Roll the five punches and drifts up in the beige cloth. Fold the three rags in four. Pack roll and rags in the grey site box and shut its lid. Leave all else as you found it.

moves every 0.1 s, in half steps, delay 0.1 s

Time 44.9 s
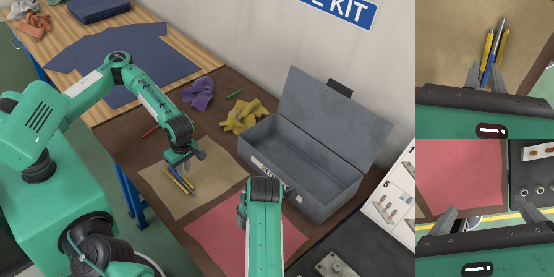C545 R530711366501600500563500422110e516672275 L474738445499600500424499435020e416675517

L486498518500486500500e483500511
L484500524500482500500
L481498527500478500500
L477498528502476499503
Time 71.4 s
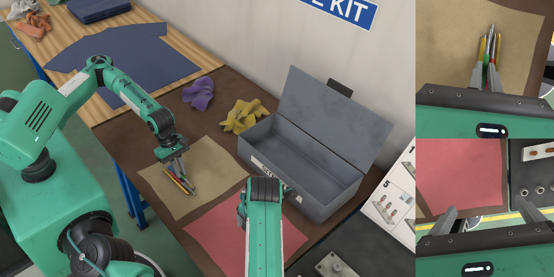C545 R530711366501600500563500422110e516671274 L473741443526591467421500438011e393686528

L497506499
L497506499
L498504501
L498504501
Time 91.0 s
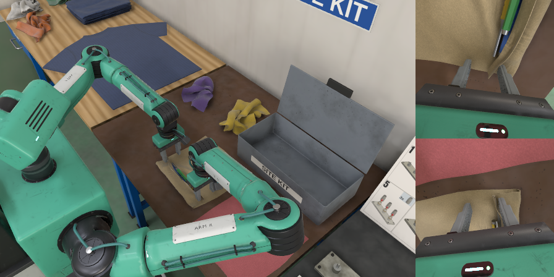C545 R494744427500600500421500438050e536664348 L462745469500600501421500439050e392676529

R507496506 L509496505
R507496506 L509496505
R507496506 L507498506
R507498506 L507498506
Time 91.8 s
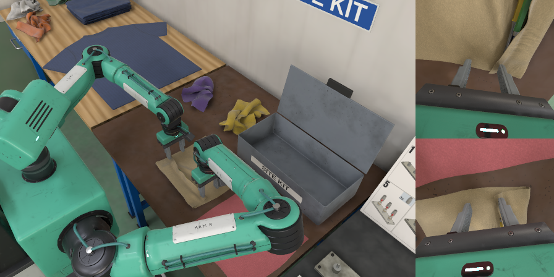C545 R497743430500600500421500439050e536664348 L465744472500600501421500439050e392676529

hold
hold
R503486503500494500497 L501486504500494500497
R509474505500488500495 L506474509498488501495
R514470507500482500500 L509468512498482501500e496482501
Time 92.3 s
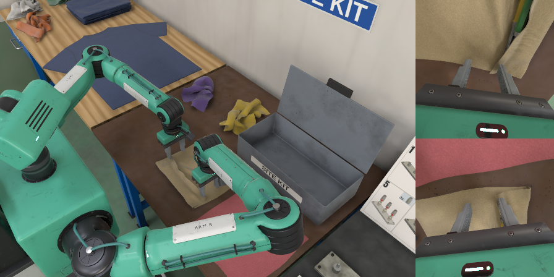C545 R498742430500600500422500437048e536664348 L466743473500600501422500437047e392675529

R516472509500478500500 L510470515499478498500e499482498
R515482511500478500500 L512482515499478498500
R513494512500478500497 L513494510500478500497
R514498514501474497500 L515498511502474499500
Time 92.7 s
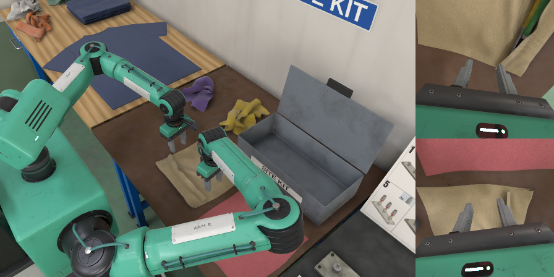C545 R501737432500600500433500426045e536662348 L468738476500600500433500426045e392672529

R515500511501472497500e498496507 L515498511503472497500
R515498511503472497500e498500507 L515498511502472495500
R514498514502470495497e500504506 L517498510502470495496
R516500513502468495500 L518500512502468495500
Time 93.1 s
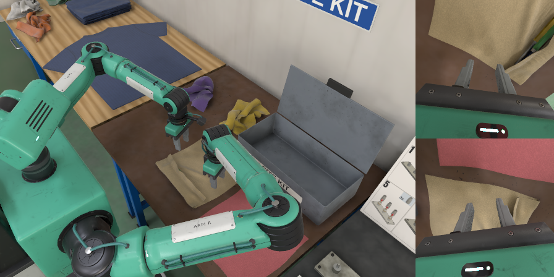C545 R506737436502600502452502412039e535662349 L472738479502600502452502412038e393672528

R517500515504468494500 L518500512502468495500
R517500515504466494500 L518500512503466492500
R517498515503466492497 L520498512503466490500e506496498
R517498515503466490500 L518498514503466490500
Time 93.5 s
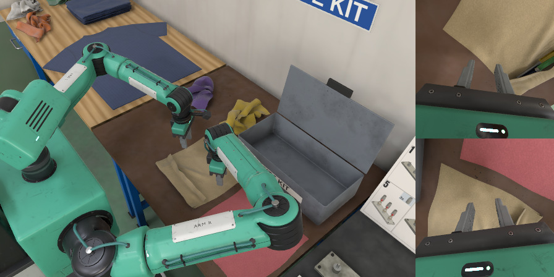C545 R509737439505600504474505404039e535663350 L476738481506600504473506404038e394672528

R517500515503466490500 L518498514503466490496
R517500515503466490500 L518500512501466491500
R517500515501466491497 L518500512501466491500
R514500514501466491500 L517500510503466490500
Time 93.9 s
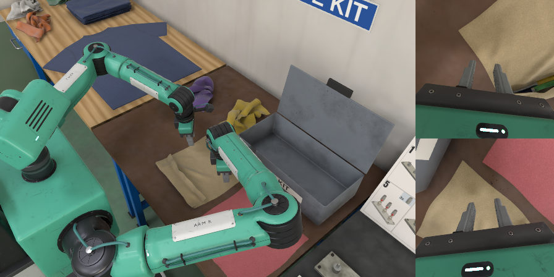C545 R513737442511599508500508400036e535663351 L481738484511599508500508400034e395672527

R514498514503466490500 L517500510502468488500
R514498514502468488500e498494507 L517498510500468489500e507500495
R513500512500470489500 L515498511500468489497
R513498512500472489500 L514498509500472489500
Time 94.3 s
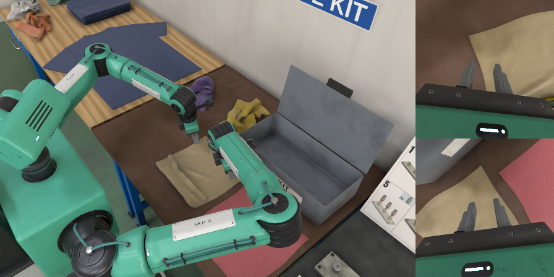C545 R517738446517598513530507405033e535662352 L486739487516598513529508405032e396672527

R513498510501474491497 L514500509500474489500
R511500511501476491500 L514500509500476489500
R510500509501478491500 L511500506498478490500
R507498508499480492500 L509498505499480492500
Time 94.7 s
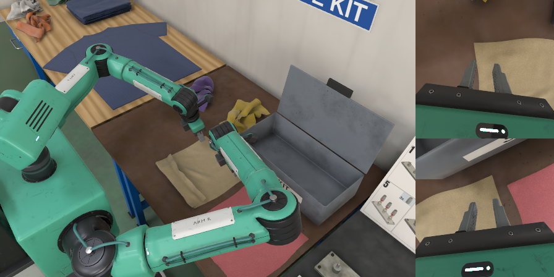C545 R520738448520597516546505411030e535662353 L489739489520597516546505411031e397673527

R507498506499482492500 L507498506500482494500
R507498506500486494500 L506498504500486494500
R506498504500488496500 L505500502500488494500
R503498501500492496500 L503498503500492496500
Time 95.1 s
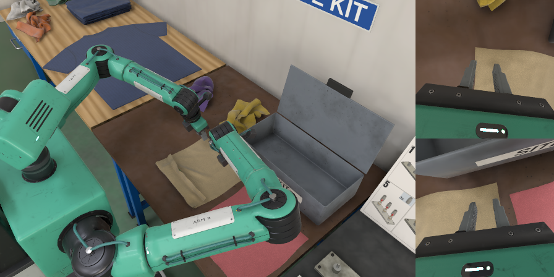C545 R522738450523596518558501419030e535662353 L491739491523596518558501419031e397674527

R500498500 L503498501499496498500
R498498501499498498500
hold
R499498498500500500500
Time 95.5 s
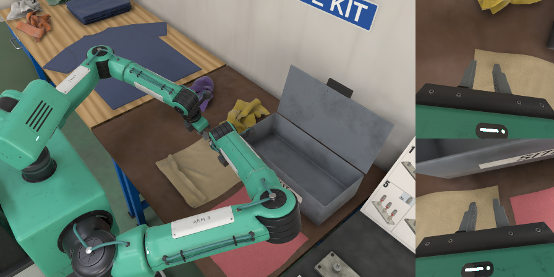C545 R522738451525595519562500421030e535662354 L492739491524595519562500421031e397675527

R499498498
hold
R500502500 L500500500
R503506503 L503504501
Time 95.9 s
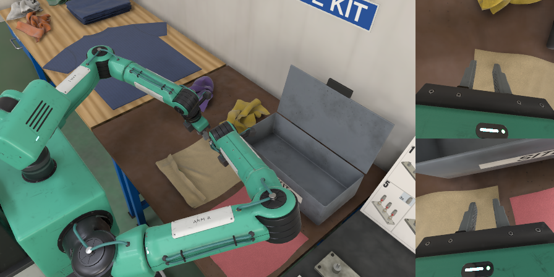C545 R522738451524595519562500421030e535662354 L492739491524595519561500421031e397675527

R509510505 L508510503e509500496
R511514506 L512514504
R511516506 L512514504502500499500
R514518507 L513516506
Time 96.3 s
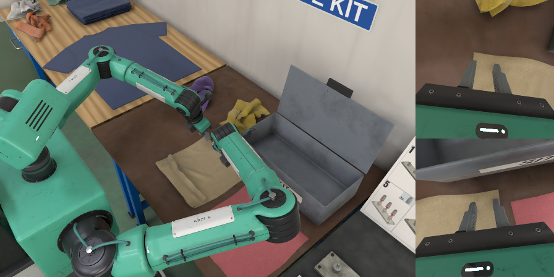C545 R524740452524595519562500421030e535664355 L494741492524595519561500421031e399675526

R513516510 L513516506
R510514509 L512516504
R509510505 L510510503
R505506502 L504504500
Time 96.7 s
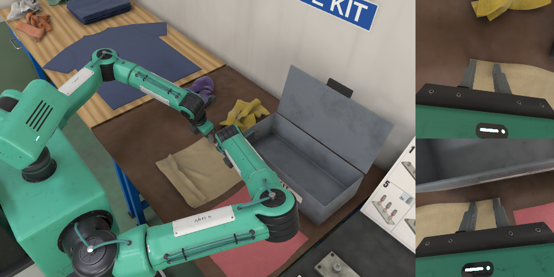C545 R528745454524595519562500421030e535667357 L497746494524595519562500421031e402678525

hold
L500500500
R499498498
hold
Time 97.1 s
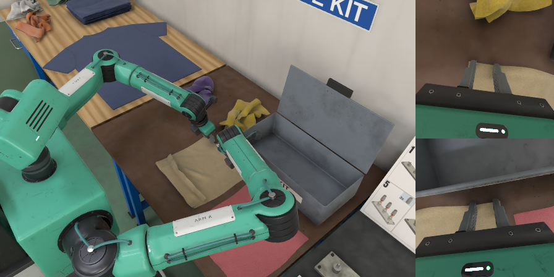C545 R528745454524595519562500421030e535667357 L498746494525595519561500421031e402678525

hold
R497502499 L497500499
R497504499 L497502499
R497506499 L497504499
L499506498
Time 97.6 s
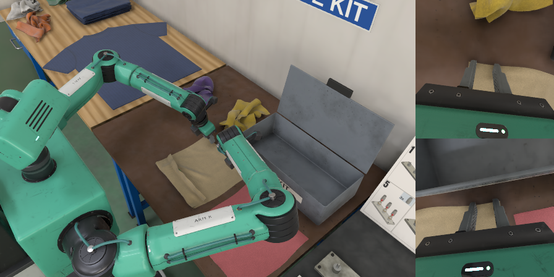C545 R528746454525595519562500421030e535667357 L497747494525595519561500421031e402679525

R499506498501500502500 L499506498
L500506500500500500497
L500506500500500500508
R500504500
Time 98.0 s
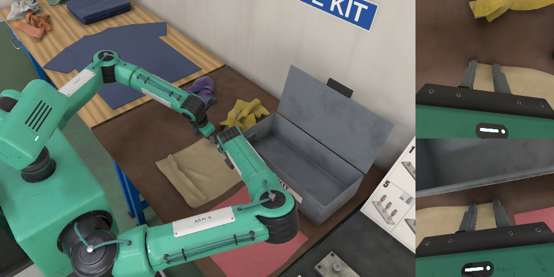C545 R528746454524595520562501421030e535667356 L498748494525595520561500421029e402679525

hold
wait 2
R497506499500500500495 L497506499500500500496
R498504501 L499504498
R498504501500500500496 L499504498498500501493
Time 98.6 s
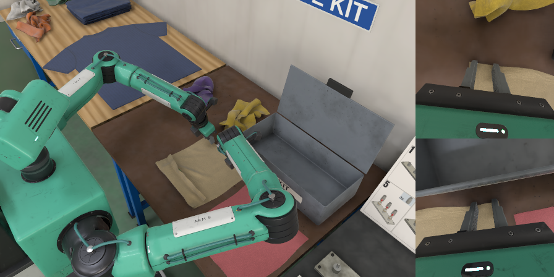C545 R528746454524595519561500421025e535667356 L498748493525595520561500421026e402679525

R498506501 L501506497
R496504501500500500496 L501506497500500500497
L500504496
R498504501500500500497 L499504496500500500497
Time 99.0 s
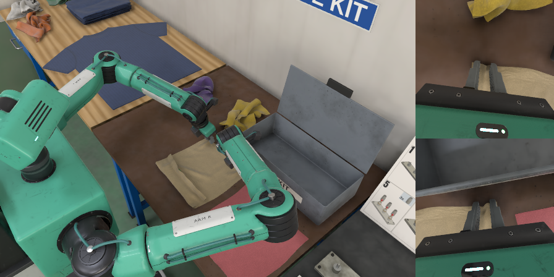C545 R528746455524595519561500421019e535667357 L498748493525595520561500421019e403679525

R496506501 L501506497
R496504501500500500495 L501506497500500500496
R497504503
R497506503500500500494 L499504498498498501494
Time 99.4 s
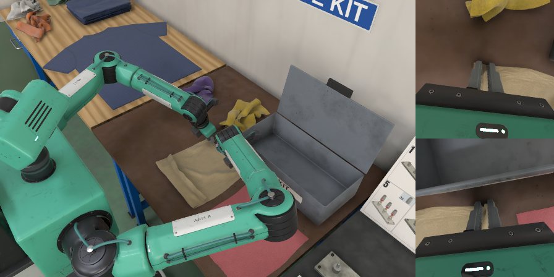C545 R527746456524595520561500421011e535667358 L499748492525595520561500421012e403679524

R495506504500500500494 L502504495498498501494
R493506505 L503506492
R493504505
L500504496
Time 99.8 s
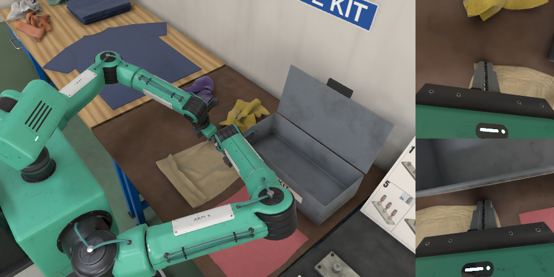C545 R527746456524595520561500421002e535668359 L499748491525595519562500422004e404679524

hold
R497506499 L499506498
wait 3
R494496496498500501500 L494494496499502503500
R490486491497500503500 L488482492
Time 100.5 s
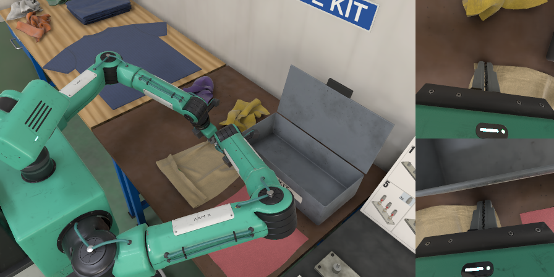C545 R527746457525595520561500421002e535668359 L499748491525595519562500422004e404679524

R483470485495498504500 L482466488497500503495
R477458481495498504500 L476456484495500504500
R473458481496500506500 L473456481496500506500
R472462479494500507500 L472460479494500507500
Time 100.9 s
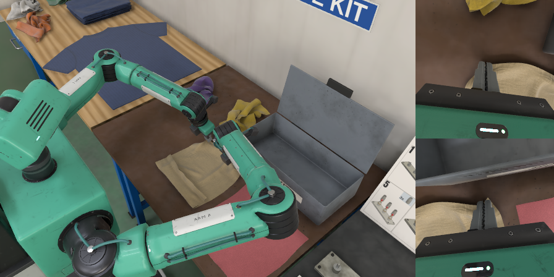C545 R524740454522596517562500421002e535664357 L496742489522596517561500421002e403676524

R471466475492500507500 L469466476493500509500
R466466473493500509500 L464466473493500509500e494478500
R462464470494500511500 L462464470493500509500
R456466466492500512500 L456466466491500510500
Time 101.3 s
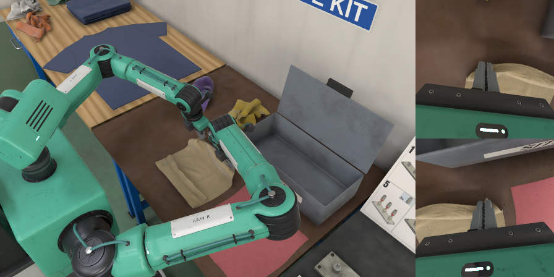C545 R517732449516598512562500421002e534661354 L489734484516598513561500421002e400672525

R456468464491500510500 L456470464491500510500
R454474464491500510500e497482493 L454476464492500512500
R454482464490500513500 L454482464490502513500
R456486464490500513500 L456486464490500513500
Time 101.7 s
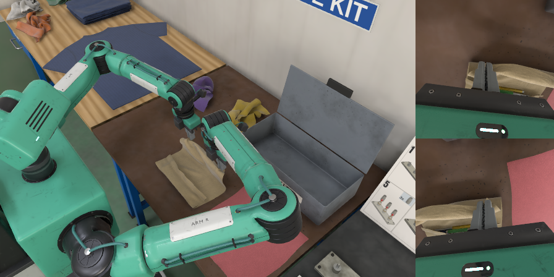C545 R507726441508599506562500421002e534657351 L480727477508599506561500421002e398669526

R456490464490500513500 L456492464492500512500
R453492463490500513500 L452494461490500513500
R450494461490500513500 L450494461490500513500e494500502
R450494461490500513500 L450494461490500513500e494498502
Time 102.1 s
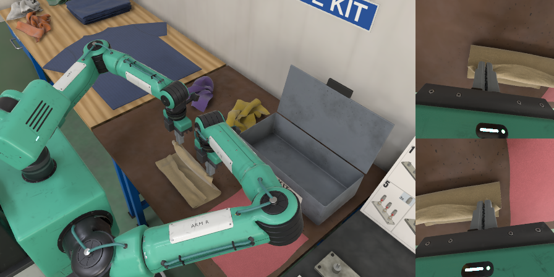C545 R497724433498600499562500422002e534657349 L470725469499600499561500421002e397669526

R452494461490500513500 L452496461490500513500e498504501
R452496461490500513500 L452498461490500513500e498506501
R454498464489500511500 L453498463490500513500
R456500466491500510500 L456500466489500511500
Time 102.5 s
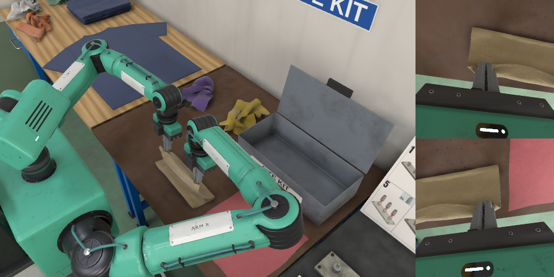C545 R487723425489599491562500421002e534657347 L459724460489599492561500421002e395669527

R454504464491500510500e502504499 L456504464491500510500
R453508463492500512500e501502497 L453508463491500510500
R453510463492500512500e502510499 L453512463491500510500
R456512464491500510500 L456514464491500510500
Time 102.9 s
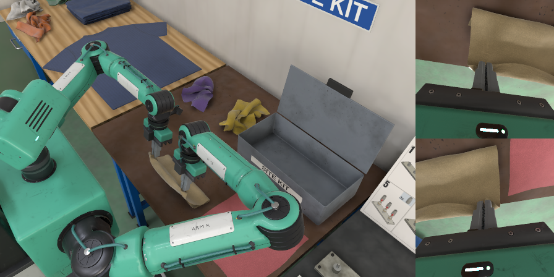C545 R477724417481597485562500421002e535657347 L449725453481597485561500421002e394671527

R460512469493500509500 L460512469493500509500
R466510473494500507500 L466512473495500509500
R474508478496500506500 L474510478496500506500
R483506485 L483506485497500503500
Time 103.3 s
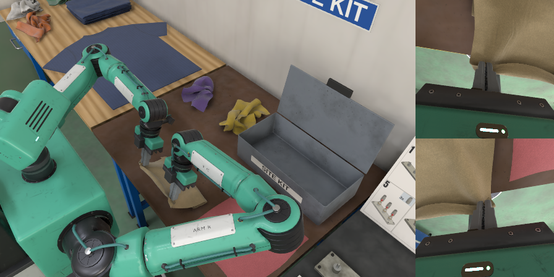C545 R468727410474594480562500422002e535660347 L440728446475595480561500421002e394674528

R491502493 L491502493
R495500498498500501500
hold
hold
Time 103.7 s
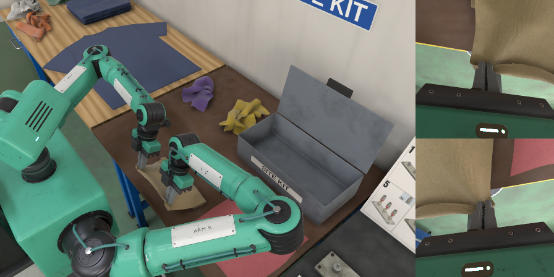C545 R465728409473594478562500421002e535662347 L438729444473594479561500421002e394675528

hold
R499498498
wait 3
R497504499502500499500 L497504497
R495512498 L497510497
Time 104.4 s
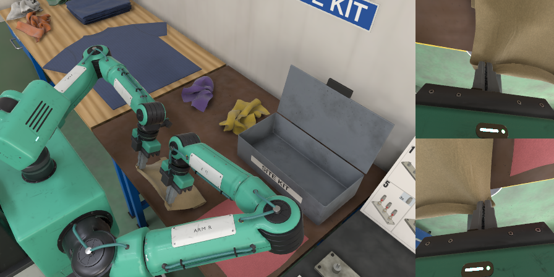C545 R466728409472594478562500421002e535662347 L438729444473594479561500421002e394675528

R493520494503500497500 L494518496501500497500
R493524494 L493524494503500497500
R494526496503502497500e501506504 L493526494503500497500
R496526495505500496500 L494526496503500497500
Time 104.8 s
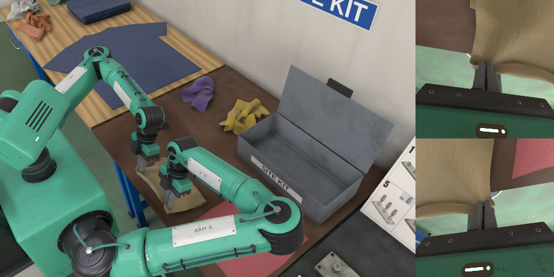C545 R465732408474594480562500421002e536664348 L437733443474595480561500421002e395677528

R497524497504500494500 L497526499503500497500
R497524499502500495500 L497526499503500497500
R497526499503500497500 L497524499502500495500
R497524499503500497500 L500522500502500495500
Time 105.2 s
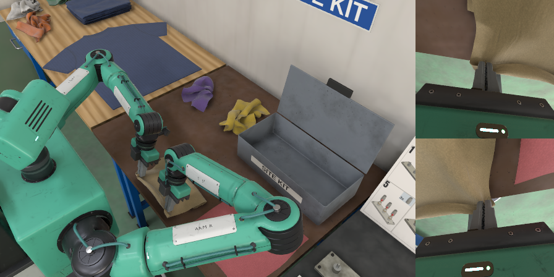C545 R464739408477596482562500421002e536666349 L437740443477596482561500421002e395680528

R499516498503500497500 L499516498503500497500
R500510500503500497500 L499512498503500497500e504498499
R499506498
hold
